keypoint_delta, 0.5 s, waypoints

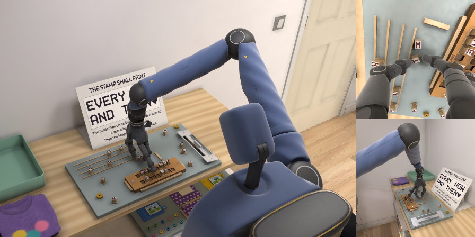R -109 1258 1398, 0 100 -1, 71 -1 -70, 73, tips 0 -20 177, 15 25 178, -15 126 155. Base. Camera 1310, 4 60 80, 100 -6 0

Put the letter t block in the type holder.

R500500500507501494494501507t500504500i500490500m500500500 B500500500
